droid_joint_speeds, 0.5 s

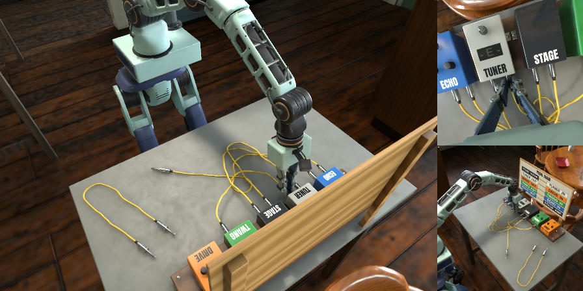R joints -8 61 -4 62 3 49 6, 714 65 57, 16 -1 -99, -3 -100 0, 12. Torso joints 390. Base. Camera 1004 -338 769, -56 35 -75, 55 83 -2

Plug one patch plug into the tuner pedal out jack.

[-0.01, -0.05, 0.00, 0.10, 0.00, -0.05, 0.00, 1.00, 0.000, 0.001, 0.000, 0.000]
